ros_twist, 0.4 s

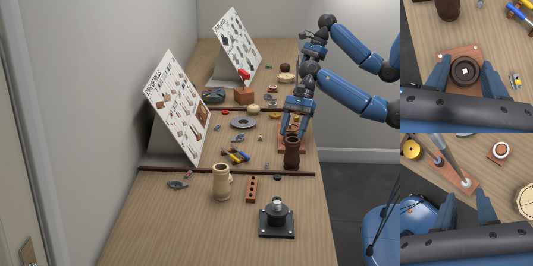R 533 -226 903, 34 37 -87, 73 -68 0, 34. L 545 285 872, 19 61 -77, 95 -30 0, 52. Base. Camera 461 1768 1614, 23 -86 -45, -97 -24 -4

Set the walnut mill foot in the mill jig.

right_twist: {linear: {x: 0.000, y: 0.000, z: 0.000}, angular: {x: 0.00, y: 0.00, z: 0.00}}
right_gripper: {position: 0.034}
left_twist: {linear: {x: 0.004, y: 0.007, z: -0.008}, angular: {x: 0.11, y: -0.04, z: 0.02}}
left_gripper: {position: 0.042}
cmd_vel: {linear: {x: 0.000, y: 0.000}, angular: {z: 0.000}}
